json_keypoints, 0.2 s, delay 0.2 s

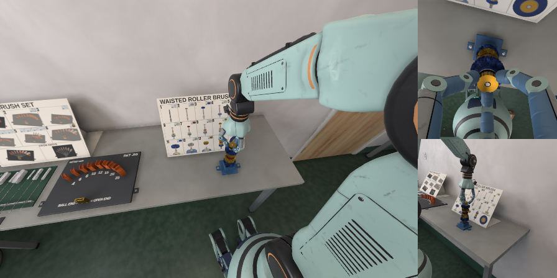R 340 -29 185, -1 0 -100, -50 -86 0, 25, tips 0 -20 145, 18 11 146, -17 9 145. Base. Camera 50 183 634, 60 -22 -77, -35 -94 0
{"arm": {"points": [340.8, -29.6, 304.9, 351.2, -10.0, 184.9, 328.8, -48.5, 184.9], "thumb": [0.0, -20.5, 145.5], "index": [18.2, 10.7, 145.9], "middle": [-16.7, 9.3, 145.5]}, "base": [0.0, 0.0, 0.000]}

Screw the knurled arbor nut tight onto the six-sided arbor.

{"arm": {"points": [341.2, -29.3, 305.9, 361.0, -24.2, 185.7, 319.2, -33.9, 186.1], "thumb": [0.0, -21.6, 145.5], "index": [19.3, 11.7, 145.9], "middle": [-17.8, 10.3, 145.5]}}
